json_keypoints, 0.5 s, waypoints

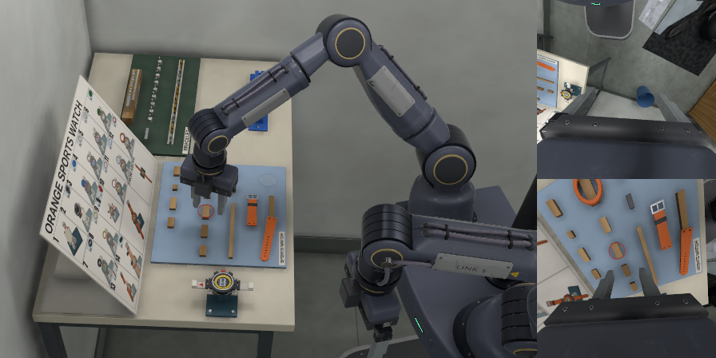R 548 -275 81, 0 0 -100, -85 53 0, 45. L 399 197 321, 0 0 -100, 0 100 0, 110. Base. Camera 763 766 1384, -21 -63 -75, -97 25 6
{"right": {"points": [548.3, -274.8, 201.1, 576.0, -292.2, 81.1, 520.9, -257.4, 81.0]}, "left": {"points": [399.7, 197.4, 441.3, 399.4, 262.3, 321.3, 399.4, 132.3, 321.3]}, "base": [0.0, 0.0, 0.000]}

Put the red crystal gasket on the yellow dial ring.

{"right": {"points": [548.6, -310.0, 163.0, 574.6, -330.2, 43.1, 522.7, -290.7, 42.9]}, "left": {"points": [399.7, 197.4, 441.2, 399.6, 262.4, 321.2, 399.6, 132.4, 321.2]}}
